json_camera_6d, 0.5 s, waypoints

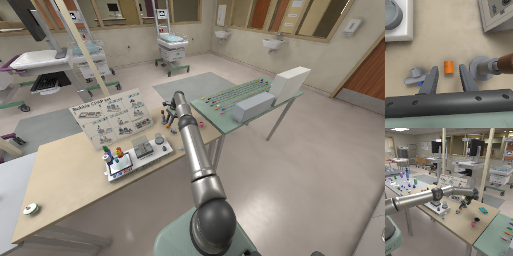R -186 -42 994, -41 82 39, -57 -57 59, 39. Base. Camera 706, 0 -72 -69
{"arm": {"position": [-0.186, -0.042, 0.994], "rotation": [-0.708, -0.016, -0.706, -0.574, -0.569, 0.589], "gripper": 0.039}, "base": [0.000, 0.000, 0.000]}

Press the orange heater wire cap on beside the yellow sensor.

{"arm": {"position": [-0.192, -0.017, 1.011], "rotation": [-0.705, -0.013, -0.709, -0.580, -0.566, 0.586], "gripper": 0.039}, "base": [0.000, 0.000, 0.000]}
